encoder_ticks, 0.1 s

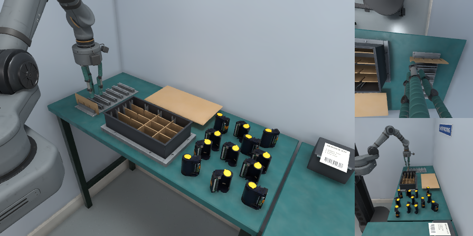R joints -44 16 42 99 -12 45 150, 518 298 110, 0 0 -100, -73 68 0, 28. Torso joints 799. Base. Camera -11 -466 613, 68 45 -58, 57 -82 4
1544,2225,2530,3170,1911,2564,3758,28,799,0,0,2048

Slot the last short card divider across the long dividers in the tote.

1511,2226,2562,3113,1909,2589,3883,28,799,0,0,2048
